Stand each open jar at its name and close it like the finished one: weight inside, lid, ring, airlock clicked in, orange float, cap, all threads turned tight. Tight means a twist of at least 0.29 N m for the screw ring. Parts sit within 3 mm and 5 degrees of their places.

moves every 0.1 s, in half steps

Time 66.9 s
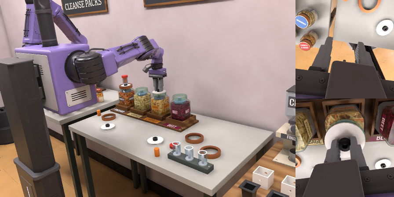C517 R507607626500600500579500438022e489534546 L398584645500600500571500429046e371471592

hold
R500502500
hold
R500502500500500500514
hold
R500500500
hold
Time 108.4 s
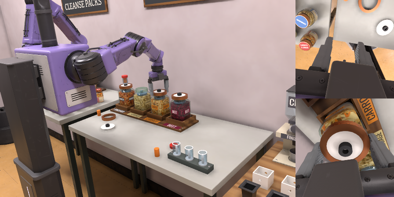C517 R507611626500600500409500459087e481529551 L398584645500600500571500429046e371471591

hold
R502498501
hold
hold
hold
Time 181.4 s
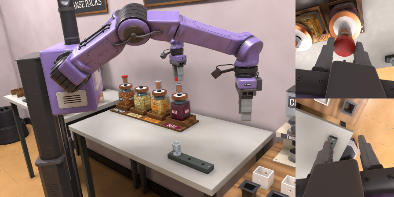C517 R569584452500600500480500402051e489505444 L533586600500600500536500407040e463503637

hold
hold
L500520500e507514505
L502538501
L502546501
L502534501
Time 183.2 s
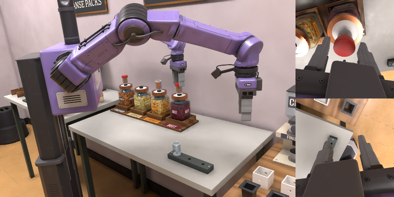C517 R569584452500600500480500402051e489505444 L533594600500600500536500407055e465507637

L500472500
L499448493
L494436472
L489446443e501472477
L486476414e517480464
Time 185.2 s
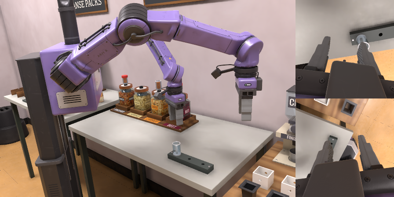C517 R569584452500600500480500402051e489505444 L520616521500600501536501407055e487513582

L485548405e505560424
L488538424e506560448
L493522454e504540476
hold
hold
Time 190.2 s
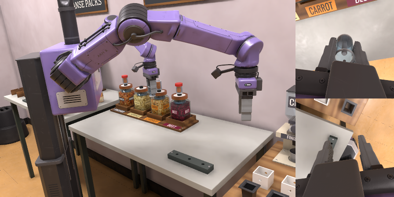C517 R569584452500600500480500402051e489505444 L497598589501600499536499407033e446511653

L467468623e368610573
L467468621e373666562
L467470621e388696536
L468470623e404676506
L469470628e418628488
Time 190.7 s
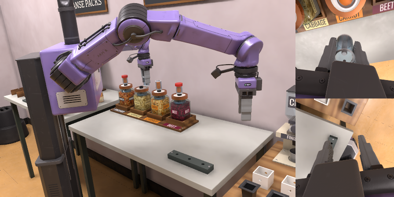C517 R569584452500600500480500402051e489505444 L489590619501600498536498407033e418546664

L467468627
L467472627
L468484623
L470506615e450524484
L477532588e459518485
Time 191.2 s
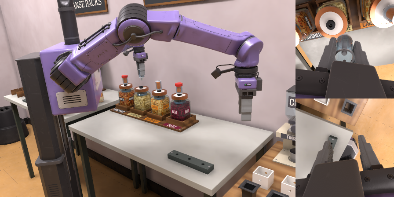C517 R569584452500600500480500402051e489505444 L482585646501600499536499407033e405560660

L485550557
L494542526
hold
hold
hold
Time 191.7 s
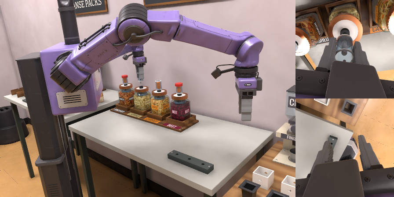C517 R569584452500600500480500402051e489505444 L481592653500600500536500407033e401563658

hold
hold
L498518499
L498534499
L498544499
L498540499
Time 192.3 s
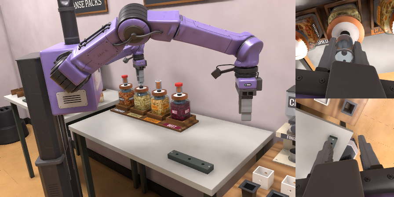C517 R569584452500600500480500402051e489505444 L480597653500600500536500407033e400566657

L498528499
hold
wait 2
L500504500
L500510500e500512496
L500514500
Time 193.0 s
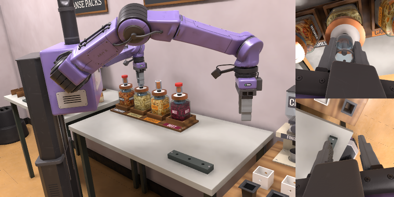C517 R569584452500600500480500402051e489505444 L480600653500600500536500407033e400568655

L500520500
L500524500
L499528502
L499530502
hold
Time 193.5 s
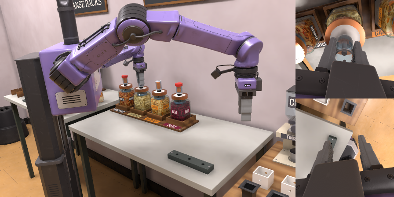C517 R569584452500600500480500402051e489505444 L480601653501600501536500407033e400569655

hold
hold
L497514501
L497502501499500502515
L498500499
hold
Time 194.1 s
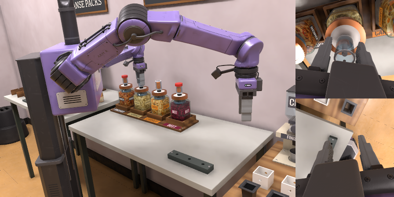C517 R569584452500600500480500402051e489505444 L480601653500600500536500407048e399569655

hold
hold
hold
L501496503
L499474502
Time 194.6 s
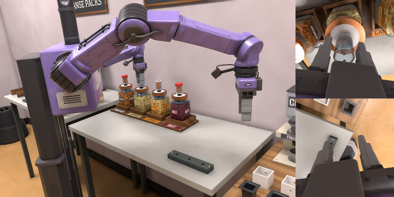C517 R569584452500600500480500402051e489505444 L480601653500600500536500407048e399569655

L499448502e507472514
L498430499e510462517
L501430498e512460518
L501452498
hold
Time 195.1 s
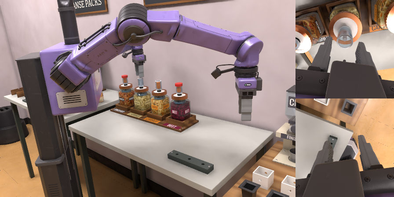C517 R569584452500600500480500402051e489505444 L480589653501600501536500407048e401561659

hold
hold
hold
hold
Le492482503
Le489466506
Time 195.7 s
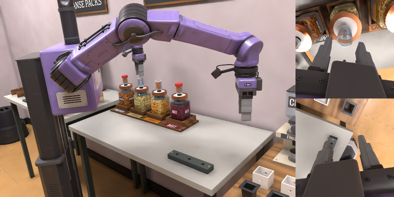C517 R569584452500600500480500402051e489505444 L480587653500600500536500407048e401560659

Le486454507
Le489452506
Le491452505
Le490452504
Le490456502
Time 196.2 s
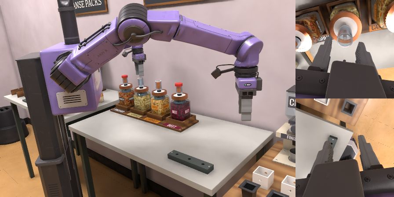C517 R569584452500600500480500402051e489505444 L480587653500600500536500407048e398550660

Le488454502
Le493454501
Re500502500 Le494454500
Le494456498
Le497454497
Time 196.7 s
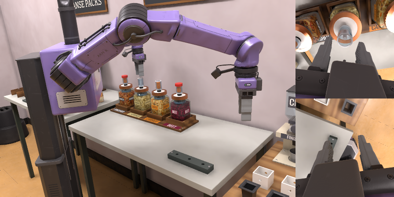C517 R569584452500600500480500402051e489505444 L480587653500600500536500407048e397539660

Le495452496
Le498450495
Le499446493
Le499444491
Le503440488
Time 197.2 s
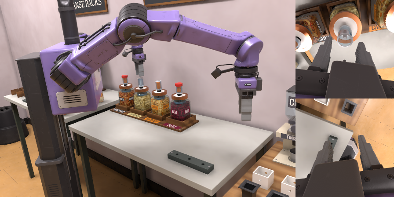C517 R569584452500600500480500402051e489505444 L480587653500600501536500407048e397528659

Le504438486
Le507432483
Le511428479
Le515424474
Le519422469
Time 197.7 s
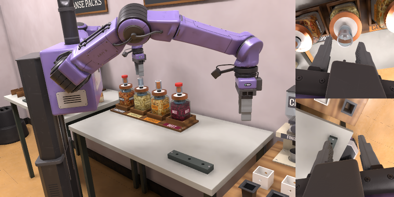C517 R569584452500600500480500402051e489505444 L480587653500600501536501407048e399513655

Le523420464
Le529418460
Le532426459
hold
hold
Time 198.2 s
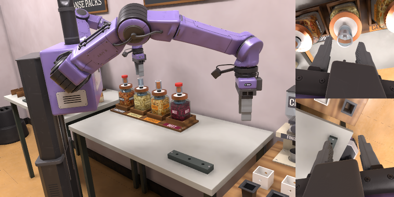C517 R569584452500600500480500402051e489505444 L480587653500600501536501407048e405496647

hold
hold
L499474508498494499500e487504499
L497454518500486500496e476510501
L495460543500468500500e482508501
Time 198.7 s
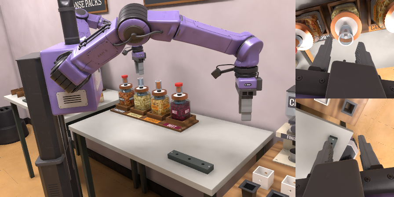C517 R569584452500600500480500402051e489505444 L480584654500600500539500408044e403497647

L494488567500450500500
L492526588499434502500
L494554599500426500500
L493572601500424500500
L492580598500424500500
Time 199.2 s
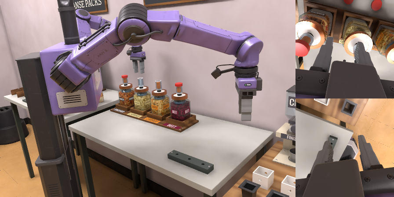C517 R569584452500600500480500402051e489505444 L479589672500600499577500437044e406498649

L490588591502428501500
L491594585502434501500
L493604575503444499500
L495610565503452499500
L495616550503462499500
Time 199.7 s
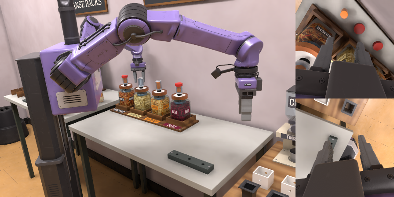C517 R569584452500600500480500402051e489505444 L477610691500600499598500481044e415510657

L495618537501470498500
L497606523501482498500e506588528
L500586511e495584522
L501554503502498501500
hold
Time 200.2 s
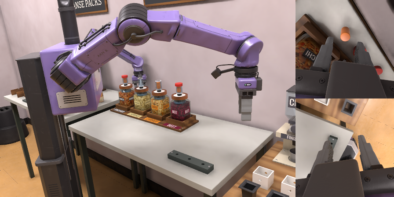C517 R569584452500600500480500402051e489505444 L476632696500600499600500495044e417527663

hold
hold
hold
L501518498
L503538499e498532504
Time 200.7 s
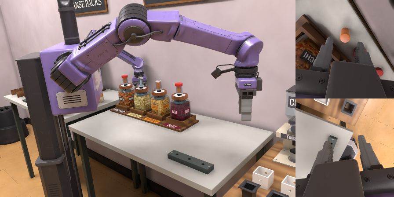C517 R569584452500600500480500402051e489505444 L477633696500600500600500495044e417529663

L501548498e498546506
L503544499e500542504
L501528498e499526502
hold
hold
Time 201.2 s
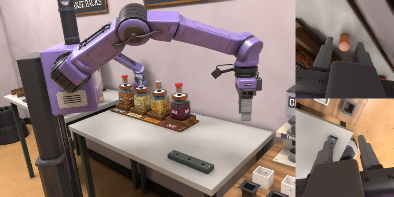C517 R569584452500600500480500402051e489505444 L477641696500600500600500495044e417536664

L500500500501500498472
hold
hold
hold
hold
L500500500499500502492
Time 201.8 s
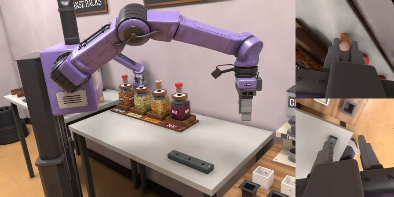C517 R569584452500600500480500402051e489505444 L477641696500600500600500495022e417536664

hold
hold
hold
L499472497
L500442496501502498500
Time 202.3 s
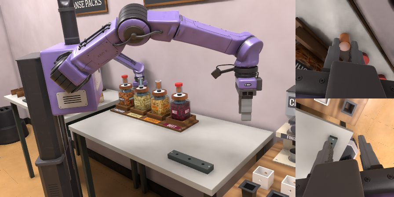C517 R569584452500600500480500402051e489505444 L477640696500600500600500495022e417536664

L500406489501508498500
L502388479500514500500
L502378468499524502500
L502378458499532502500
L504382448497540501500e468428472
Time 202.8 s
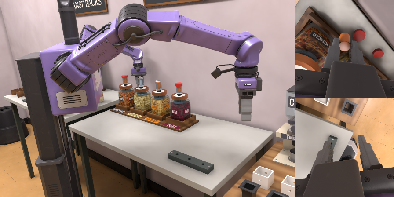C517 R569584452500600500480500402051e489505444 L477614690500600501598500479022e411519661

L504386439497546501500
L505392431497552501500
L505396424500556500500
L505400420500560500500
L507402416499564502500
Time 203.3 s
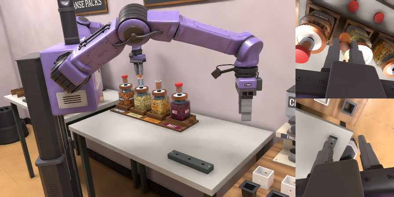C517 R569584452500600500480500402051e489505444 L479590674501600501581500441022e403507654

L506404414497568501500
L506410412497568501500
L507434416499566502500
L506464422499558502500
L504506443499544502500
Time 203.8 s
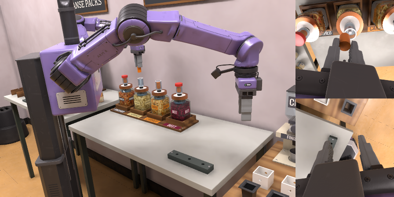C517 R569584452500600500480500402051e489505444 L480575655500600501543501410022e398504651

L503534467498526499500
L502536486498512499500
hold
hold
hold
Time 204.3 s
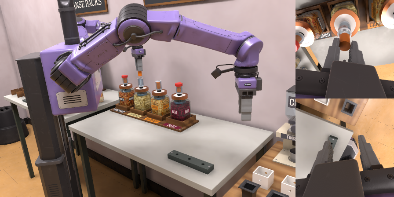C517 R569584452500600500480500402051e489505444 L480580652500600500536500407022e398507652

hold
L500500500
L499514502
L499538502
L500556500
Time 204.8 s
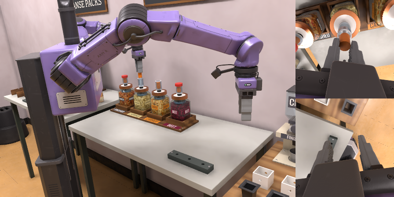C517 R569584452500600500480500402051e489505444 L480584652500600500536500407022e398508653

L500560500
L500548500500500500512
hold
hold
L498500499
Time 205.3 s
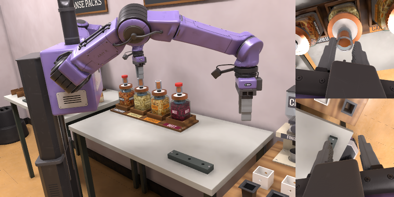C517 R569584452500600500480500402051e489505444 L480591653500600500536500407034e400511655

hold
hold
hold
L503474508500492500503
L506454516500478500500
L513456536502448501500e510472491
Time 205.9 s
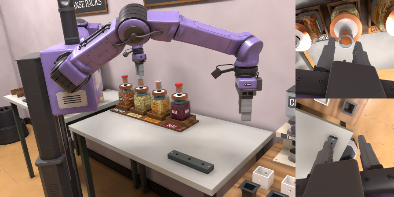C517 R569584452500600500480500402051e489505444 L481586654500600500544500410037e400509654

L519480553500418500500e526474495
L527512572500398500500e540482502
L528536579500388500525e548496509
L530560579500386500500e554510516
L527578576501390498500
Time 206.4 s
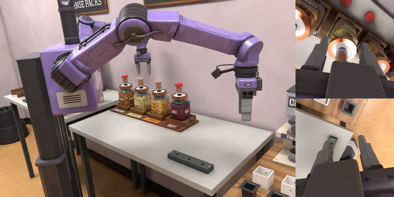C517 R569584452500600500480500402051e489505444 L487592670500600499595500469062e408507655

L523598566503404499500e548550531
L518612555503420499500e532582537
L514622540500442500500e516610539
L509628530501458498500e510620532
L506630518501474498500e514612523
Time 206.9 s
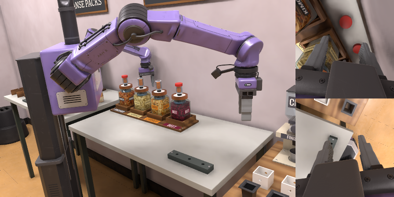C517 R569584452500600500480500402051e489505444 L490618681500600499598500521062e416525663

L505628509503484499500e515600515
L504610502
L503590497
L503556497
hold
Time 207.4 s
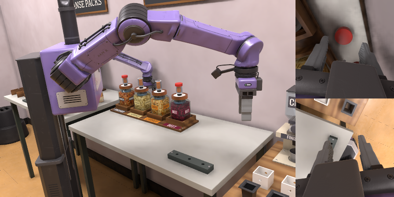C517 R569584452500600500480500402051e489505444 L491638682500600500597500526062e419542664

hold
hold
hold
hold
L500522500
L500542500
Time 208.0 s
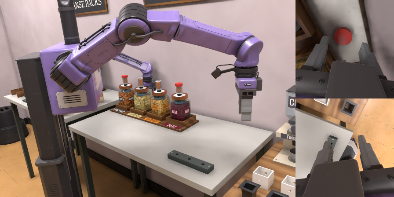C517 R569584452500600500480500402051e489505444 L491639682500600500597500526062e420542664

L500554500
L502550501
L500532500
L500516500
L500502500
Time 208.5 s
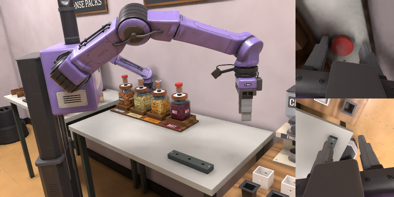C517 R569584452500600500480500402051e489505444 L491648682500600500597500526062e422548664

L500500500500500500472
hold
L500500500
hold
L500500500500500500492
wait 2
L500470500
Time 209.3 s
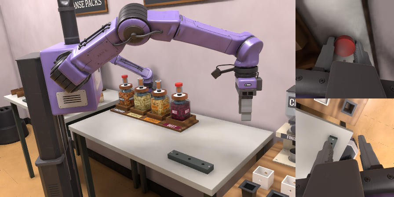C517 R569584452500600500480500402051e489505444 L491648682500600500597500526040e422548664

L500440500
L500404500
L501386498
L501374498
L498372499
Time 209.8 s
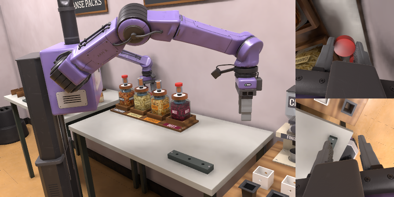C517 R569584452500600500480500402051e489505444 L491628681500600500597499526040e417537664

L497370497499504502500
L497370492499512502500
L494372482499524502500
L490376472500540500500e463476491
L484388454498564499500e461484490
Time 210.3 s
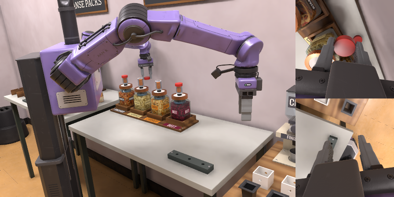C517 R569584452500600500480500402051e489505444 L490597678500600501600500509040e409528662

L478406439497588501500
L473438428499606502500
L471466423499614502500
L471486419499616502500
L472494421499614502500
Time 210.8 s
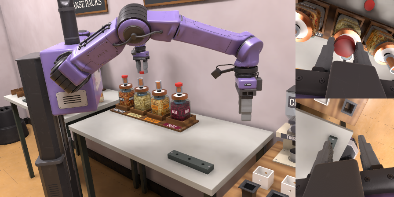C517 R569584452500600500480500402051e489505444 L484586662500600501574500433040e401525660

L474498431499602502500
L480500444497582501500
L486500466497550501500
L494500484
L497500497500506500500
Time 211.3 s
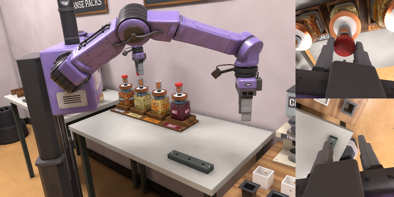C517 R569584452500600500480500402051e489505444 L480586653500600500536500407040e397526659

hold
L500500500
L501504498
L500522500
L500540500
L501544503
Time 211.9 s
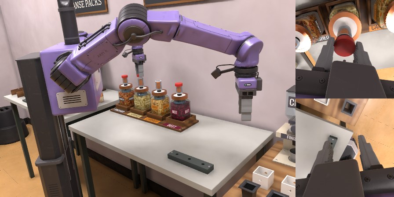C517 R569584452500600500480500402051e489505444 L480589653500600500536500407040e397527659

L500534500
L500520500
hold
hold
hold
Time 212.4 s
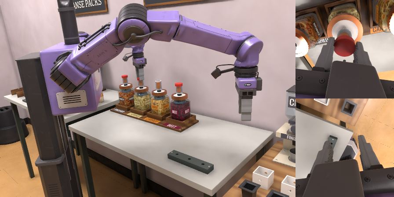C517 R569584452500600500480500402051e489505444 L480594653500600500536500407040e397527659

hold
L500502500500500500515
hold
hold
hold
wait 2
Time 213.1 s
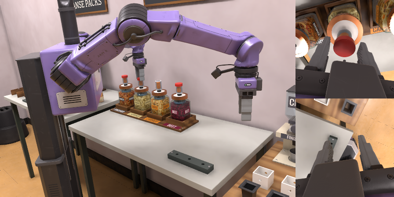C517 R569584452500600500480500402051e489505444 L480594653500600500536500407055e397527659

L499484502
L501456503500496500500
L511440515500480500500
L527444535500454500500
L546476551500424500500
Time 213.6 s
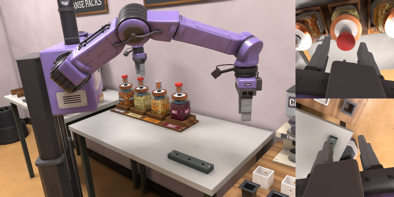C517 R569584452500600500480500402051e489505444 L482585655500600500547500412055e398527660

L563514556500400500500
L577550549500386500507
L583574534500382500500
L581592514501390498500
L574606498501404498500
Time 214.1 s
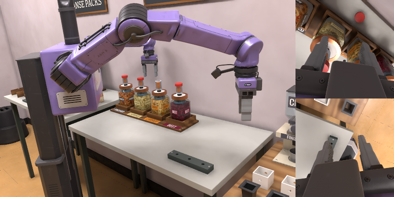C517 R569584452500600500480500402051e489505444 L496593665499600499594501467062e415536664

L563616489503422499500
L551624487503440499500
L538630486503456499500
L527632487501468498500
L517624490501480498500
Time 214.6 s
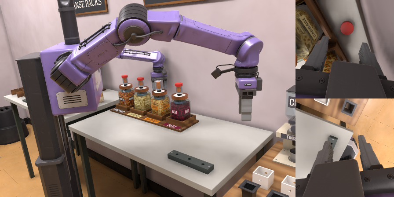C517 R569584452500600500480500402051e489505444 L509620663499600500598501519062e428548664

L509606493501490498500
L504576495
L501542498
hold
L500502500501500498500
